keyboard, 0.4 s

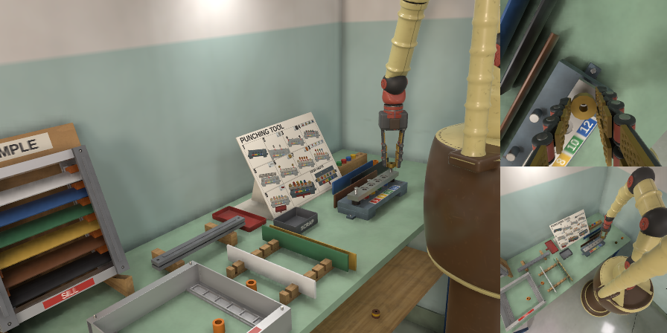R 468 546 1533, 0 100 -1, 99 0 -14, 30. Base. Camera 1483, -2 33 94, 100 7 0

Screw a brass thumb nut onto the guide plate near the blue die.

> f8 w1 x30
